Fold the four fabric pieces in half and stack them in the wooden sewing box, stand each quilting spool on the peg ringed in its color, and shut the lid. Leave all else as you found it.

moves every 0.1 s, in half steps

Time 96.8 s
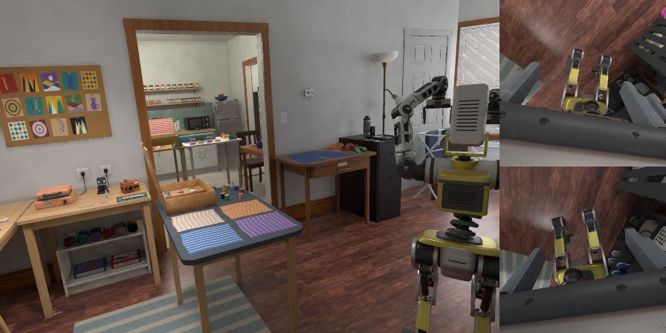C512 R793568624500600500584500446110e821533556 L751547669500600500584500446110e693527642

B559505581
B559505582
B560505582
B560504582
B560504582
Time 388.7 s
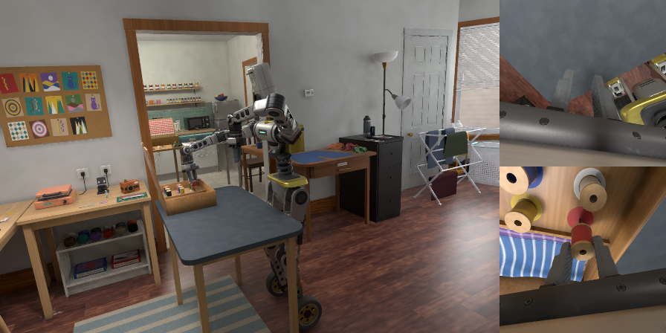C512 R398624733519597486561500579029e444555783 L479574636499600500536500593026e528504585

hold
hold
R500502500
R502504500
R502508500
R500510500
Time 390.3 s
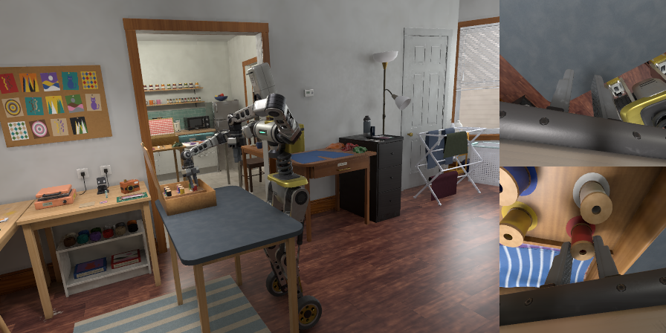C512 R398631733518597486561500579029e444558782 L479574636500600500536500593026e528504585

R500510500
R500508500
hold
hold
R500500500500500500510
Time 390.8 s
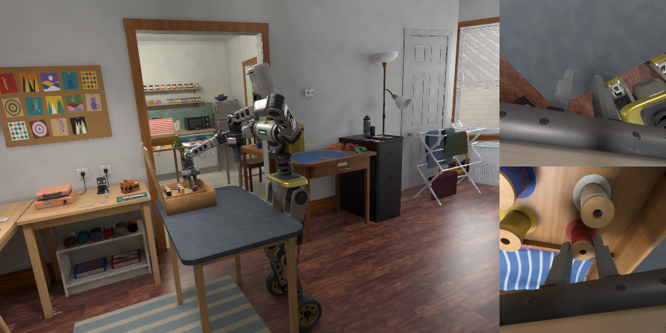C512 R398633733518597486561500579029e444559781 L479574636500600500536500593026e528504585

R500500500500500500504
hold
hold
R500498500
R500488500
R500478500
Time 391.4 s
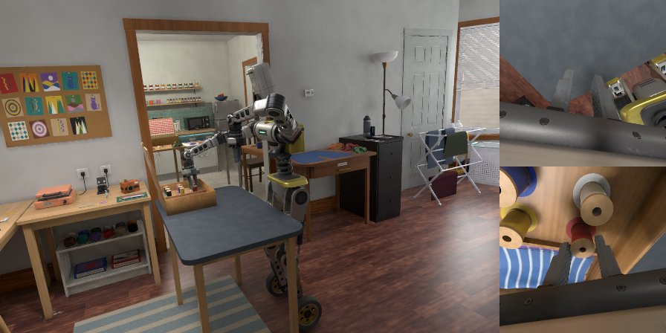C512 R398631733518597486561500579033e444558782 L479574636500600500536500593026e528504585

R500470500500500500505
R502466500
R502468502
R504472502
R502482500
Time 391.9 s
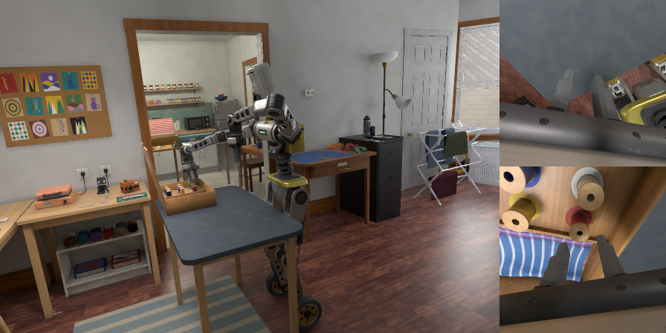C512 R399623734518597486561500579038e445555784 L479574636500600500536500593026e528504585

hold
hold
hold
R500486500502498504522
R496468498506494508500
R492450494508488512500
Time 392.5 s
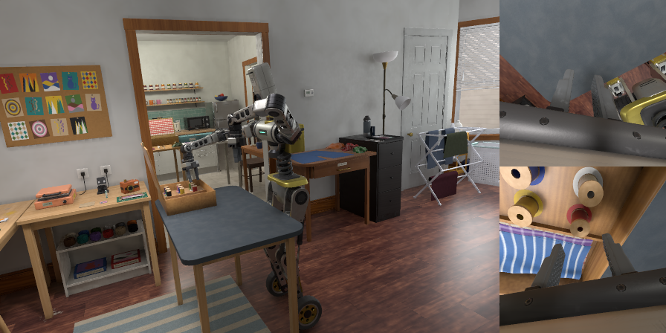C512 R399620734516598487560500580053e445553785 L479574636500600500536500593026e527504585

R490440492510486514500
R486434490510484518500e496468498
R482434488508480520536e496464498
R480436486508478520500e496470496
R478440486508480520500
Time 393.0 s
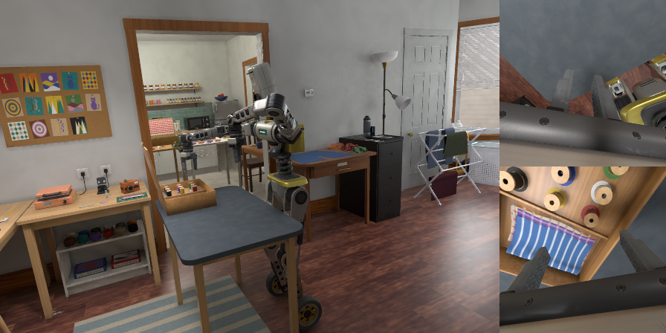C512 R394602730499600498545503589096e444545784 L479574636500600500536500593026e527504585

R474442484508480522500
R474446484506480522500
R472446481506480522500
R470448479508480522500
R468450477508480522500
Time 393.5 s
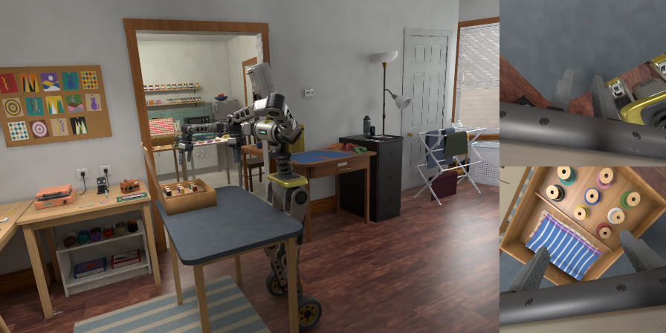C512 R387586725478597502526504597096e443540781 L479574636500600500536500593026e527504585

R466450479506480522500
R466450479506480522500
R466452477506480522500
R464450475506480522500
R462450475506478522500
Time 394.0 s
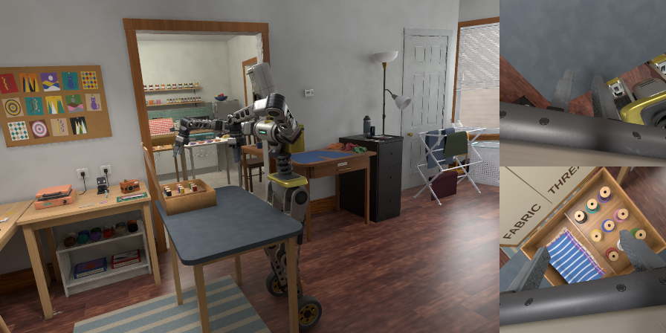C512 R377572719458591501505502600096e441535777 L479574636500600500536500593026e527504585

R460446475502478522500
R461442473498480522500
R457438469496480522500
R455436467496478522500
R453438465496478522500
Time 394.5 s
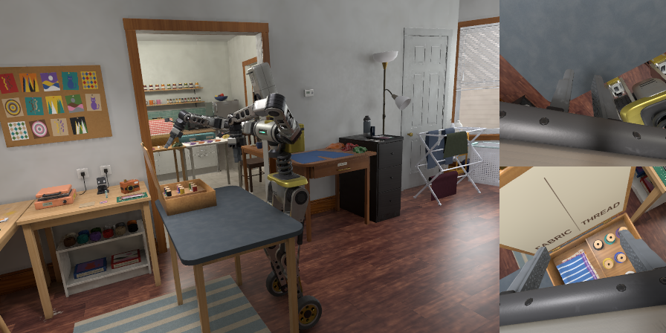C512 R366556711441580489484502599096e440531773 L479574636500600500536500593026e527504585

R449440465496480522500
R447446465496478522500
R445456467496478522500
R443472469496480522500
R441486469496482520500
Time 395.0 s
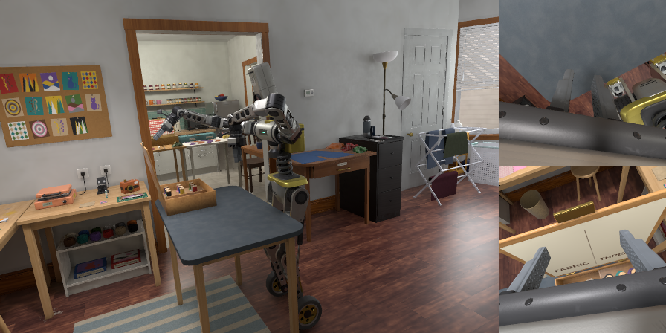C512 R351542701430566473464500593096e438529765 L479574636499600500536500593026e527504585

R443506473496488512500
R446522475
R456528479
R468524485
R484516494
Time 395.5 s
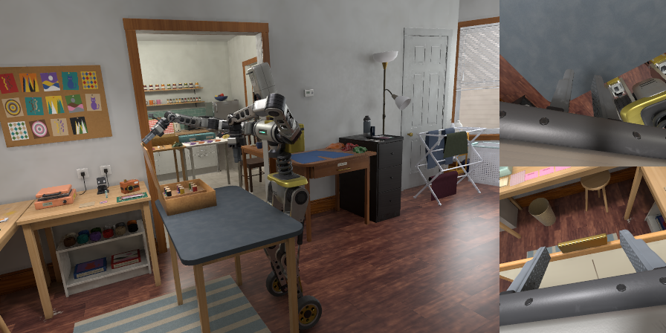C512 R338546695428561468459500591096e435532751 L479574636500600500536500593026e527504585

hold
hold
hold
R496504498500502500492
R492506496
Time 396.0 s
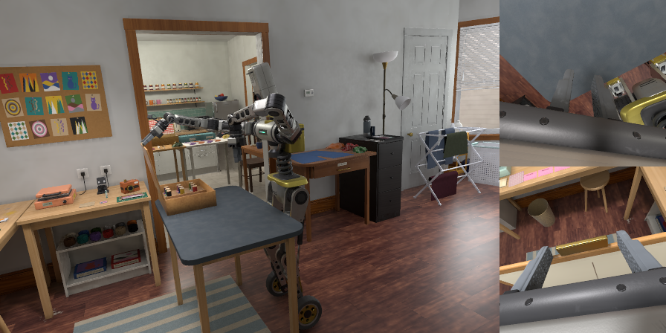C512 R337548695428561468460500592089e435532750 L479574636500600500536500593026e527504585

R492506494500500500493
R496504494
R498502498
hold
hold
R500500500500500500494
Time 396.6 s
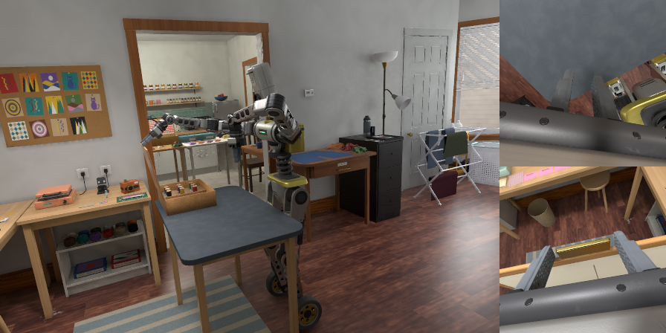C512 R335549694428561468460500591082e435532748 L479574636500600500536500593026e527504585

hold
R500500500500500500494
hold
R500500500500500500493
hold
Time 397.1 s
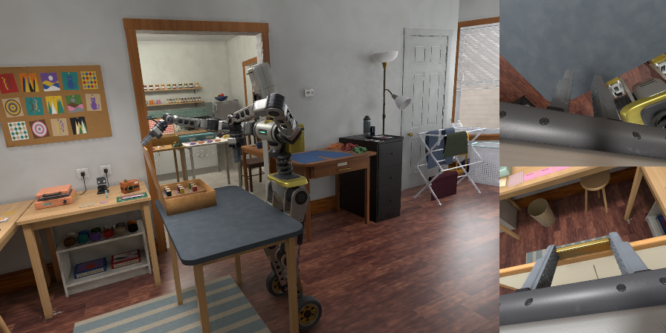C512 R335549694428561468460500591070e435532748 L479574636500600500536500593026e527504585

R500500500500500500493
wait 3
R506500502502500498500
R514498506502500496500
R522498510504500492500
R528498513504500490500
R534498515506502488500
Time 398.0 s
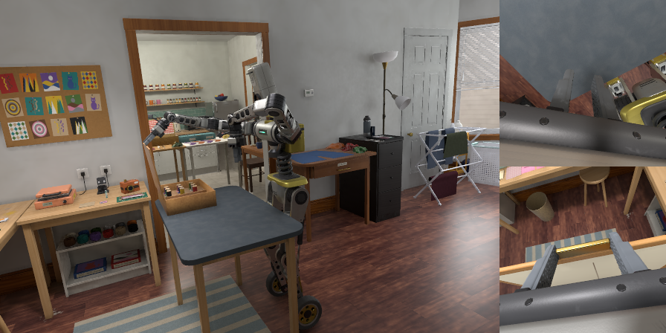C512 R339548696430565469459500591070e435531752 L479574636500600500536500593026e527504585

R540498517506502484500
R544500519506502484500
R546502521506502484500
R548504521506502484500
R548504521506500484500
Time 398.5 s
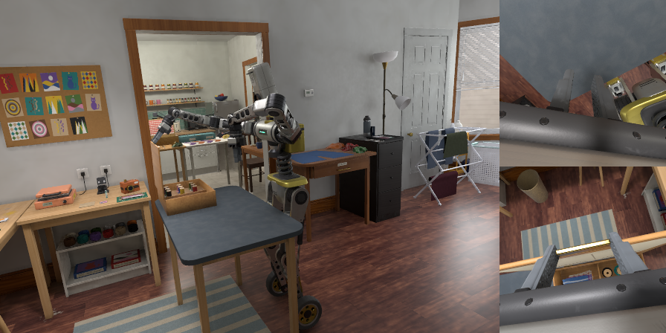C512 R352548701440576474460500592070e437529760 L479574636500600500536500593026e527504585

R548506521506500484500
R548508521506500486500
R548510521506502488500
R546512521506502486500
R546514519506500486500
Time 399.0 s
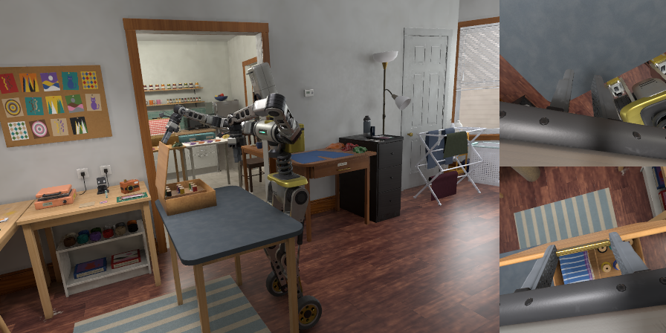C512 R365550707450584478460500592070e439529769 L479574636500600500536500593026e527504585

R544514519506500488500
R544516519506500488500
R544518519506500490500
R544520519504500492500
R544522519504500492500
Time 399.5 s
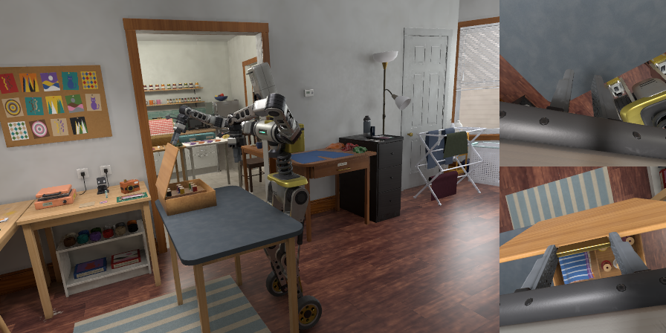C512 R378554713458589481459500591070e442531777 L479574636500600500536500593026e527504585

R544524517504500492500e513500528
R542524517504502494500
R538524515502502496500
R534522513502500496500
R528520511
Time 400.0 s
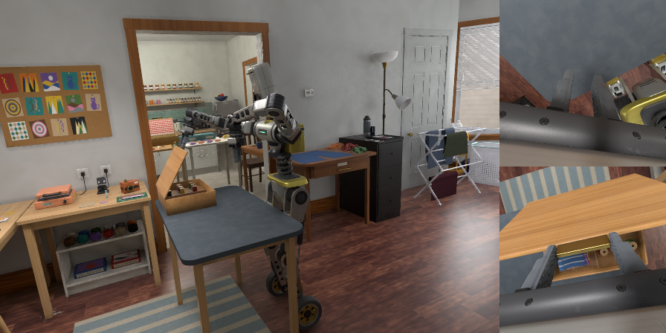C512 R388560718463591483460500591070e446532785 L479574636500600500536500593026e527504585

R524518508
R518514506
R512510502500502498500
R506506500
hold
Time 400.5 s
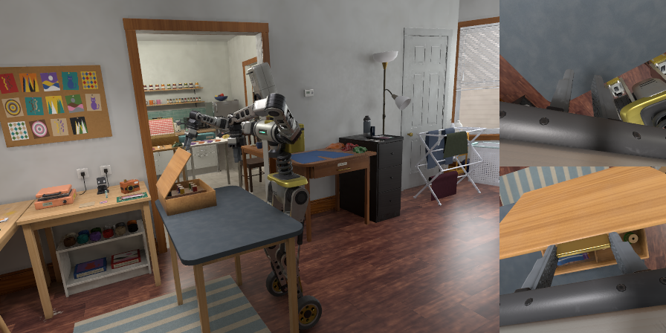C512 R393564720464592484460500592070e448534789 L479574637500600500536500593026e527504585

hold
hold
R504504500
R510508502
R516514504
R522520506
